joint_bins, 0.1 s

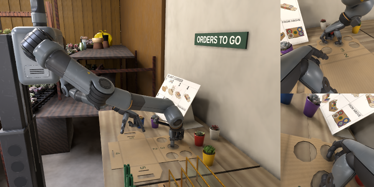R joints 44 28 -45 47 84 -45 -51, 664 -176 -1, 0 2 -100, 58 82 1, 26, tips 17 17 108, 27 76 109, 6 44 75, -13 40 67. L joints 7 14 -56 98 -9 -50 80, 458 -101 60, -2 -53 -85, -100 -5 6, 68, tips 17 11 123, 29 -104 124, 6 -44 75, -13 -40 67. Torso joints 803. Base. Camera 285 -1101 540, 20 94 -26, 98 -21 -1

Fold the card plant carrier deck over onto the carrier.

128 128 128 129 128 128 128 50 128 128 128 128 128 128 128 128 128 128 128 128 128 128 128 128 128 128 128 181 128 128 128 128 128 128 128 128 128 128 128 128 128 128 128 128
